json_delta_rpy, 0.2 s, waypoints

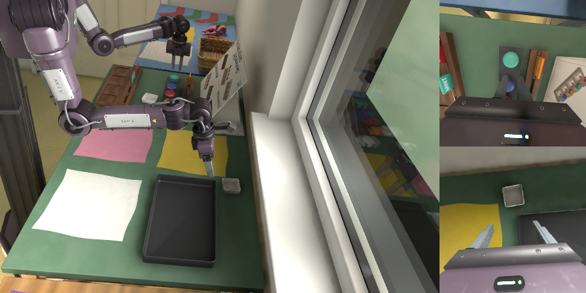R 549 -336 94, 29 -8 -96, -24 -97 0, 85. L 541 363 95, -1 0 -100, 97 -24 -1, 22. Base. Camera 246 -1150 846, 29 74 -61, 96 -25 16

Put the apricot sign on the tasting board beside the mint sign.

{"right": {"position": {"x": -0.3, "y": -0.4, "z": -0.4}}, "left": {"position": {"x": 68.0, "y": 1.5, "z": -16.6}, "rotation": {"roll": 0.0, "pitch": -0.3, "yaw": 0.2}}, "base": {"forward": 0.4, "left": -0.7, "turn_left": 0.0}}
